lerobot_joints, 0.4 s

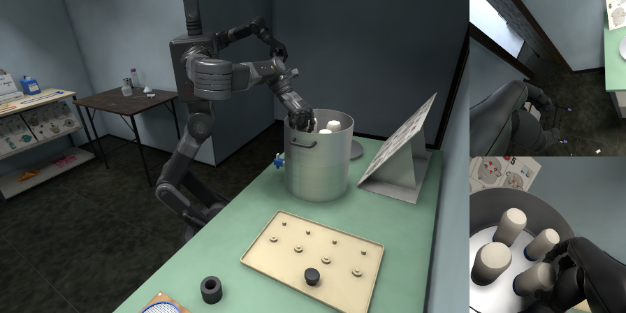R joints 108 80 -116 136 50 -92 106, 352 -374 241, 1 0 -100, 67 -74 1, 25, tips 14 20 124, 22 74 126, 7 45 64, -10 43 57, -22 42 51. L joints 68 83 -51 130 72 -79 47, 383 330 340, 0 0 -100, -100 0 0, 26, tips 15 -26 124, 24 -67 125, 6 -67 125, -10 -41 66, -21 -39 60. Torso joints 363. Base. Camera 144 -1261 641, -3 88 -48, 100 -1 -8
{"right_j1.pos": 108.1, "right_j2.pos": 79.7, "right_j3.pos": -116.1, "right_j4.pos": 136.2, "right_j5.pos": 49.7, "right_j6.pos": -91.6, "right_j7.pos": 105.8, "right_grip.pos": 26, "right_thumb_x.pos": 13.8, "right_thumb_y.pos": 19.8, "right_thumb_z.pos": 124.0, "right_index_x.pos": 22.3, "right_index_y.pos": 74.5, "right_index_z.pos": 125.6, "right_middle_x.pos": 6.6, "right_middle_y.pos": 44.9, "right_middle_z.pos": 63.7, "right_ring_x.pos": -10.2, "right_ring_y.pos": 42.9, "right_ring_z.pos": 56.6, "right_little_x.pos": -21.8, "right_little_y.pos": 41.5, "right_little_z.pos": 51.4, "left_j1.pos": 67.8, "left_j2.pos": 83.2, "left_j3.pos": -50.7, "left_j4.pos": 130.0, "left_j5.pos": 72.4, "left_j6.pos": -78.8, "left_j7.pos": 46.5, "left_grip.pos": 27, "left_thumb_x.pos": 14.6, "left_thumb_y.pos": -26.3, "left_thumb_z.pos": 124.4, "left_index_x.pos": 23.7, "left_index_y.pos": -67.2, "left_index_z.pos": 125.2, "left_middle_x.pos": 6.5, "left_middle_y.pos": -67.2, "left_middle_z.pos": 125.3, "left_ring_x.pos": -9.6, "left_ring_y.pos": -40.7, "left_ring_z.pos": 65.8, "left_little_x.pos": -20.9, "left_little_y.pos": -38.9, "left_little_z.pos": 59.8, "t1.pos": 363.3, "forward.pos": 0.0, "left.pos": 0.0, "turn_left.pos": 0.0}

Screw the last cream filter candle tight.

{"right_j1.pos": 106.3, "right_j2.pos": 74.5, "right_j3.pos": -114.9, "right_j4.pos": 134.1, "right_j5.pos": 53.6, "right_j6.pos": -98.7, "right_j7.pos": 118.6, "right_grip.pos": 11, "right_thumb_x.pos": 22.0, "right_thumb_y.pos": 56.6, "right_thumb_z.pos": 111.0, "right_index_x.pos": 20.2, "right_index_y.pos": 36.2, "right_index_z.pos": 111.0, "right_middle_x.pos": 6.6, "right_middle_y.pos": 44.9, "right_middle_z.pos": 62.6, "right_ring_x.pos": -10.3, "right_ring_y.pos": 43.4, "right_ring_z.pos": 56.1, "right_little_x.pos": -21.2, "right_little_y.pos": 41.0, "right_little_z.pos": 51.8, "left_j1.pos": 67.8, "left_j2.pos": 83.2, "left_j3.pos": -50.7, "left_j4.pos": 130.0, "left_j5.pos": 72.4, "left_j6.pos": -78.8, "left_j7.pos": 46.5, "left_grip.pos": 27, "left_thumb_x.pos": 14.7, "left_thumb_y.pos": -26.1, "left_thumb_z.pos": 124.4, "left_index_x.pos": 24.1, "left_index_y.pos": -68.0, "left_index_z.pos": 124.9, "left_middle_x.pos": 6.5, "left_middle_y.pos": -67.3, "left_middle_z.pos": 125.3, "left_ring_x.pos": -9.7, "left_ring_y.pos": -40.8, "left_ring_z.pos": 65.8, "left_little_x.pos": -21.1, "left_little_y.pos": -39.3, "left_little_z.pos": 59.4, "t1.pos": 363.2, "forward.pos": 0.1, "left.pos": 0.1, "turn_left.pos": 0.0}
